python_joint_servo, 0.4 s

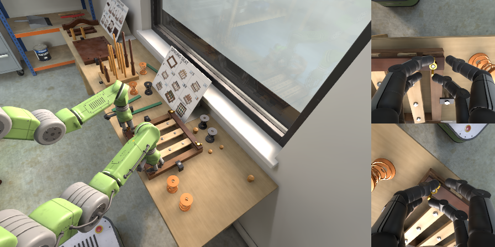R joints -32 16 18 54 146 107 48, 484 59 71, 0 0 -100, -65 76 0, 10, tips 18 3 141, 18 29 147, -18 -2 139, -18 -29 147. L joints 18 1 28 64 143 113 33, 483 330 73, 0 0 -100, 4 100 0, 19, tips 18 29 146, 18 -6 142, -18 -29 147, -18 6 142. Torso joints 820. Base. Camera 306 -368 911, 42 51 -75, 83 -54 9
right.servo_j([-0.567, 0.285, 0.316, 0.946, 2.544, 1.871, 0.837])
right.gripper.move(0.010)
right.move_thumb(0.018, 0.003, 0.141)
right.move_index(0.018, 0.029, 0.147)
right.move_middle(-0.018, -0.002, 0.139)
right.move_ring(-0.018, -0.029, 0.147)
left.servo_j([0.318, 0.015, 0.481, 1.120, 2.498, 1.968, 0.568])
left.gripper.move(0.019)
left.move_thumb(0.018, 0.029, 0.146)
left.move_index(0.018, -0.006, 0.142)
left.move_middle(-0.018, -0.029, 0.147)
left.move_ring(-0.018, 0.006, 0.142)
torso.move(0.820)
base.move(0.000, 0.000, 0.000)

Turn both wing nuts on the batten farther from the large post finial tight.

right.servo_j([-0.563, 0.317, 0.255, 0.980, 2.545, 1.881, 1.637])
right.gripper.move(0.009)
right.move_middle(-0.018, -0.003, 0.138)
left.servo_j([0.316, 0.019, 0.487, 1.098, 2.496, 1.960, 0.409])
left.gripper.move(0.007)
left.move_index(0.018, 0.007, 0.136)
left.move_ring(-0.018, -0.006, 0.136)
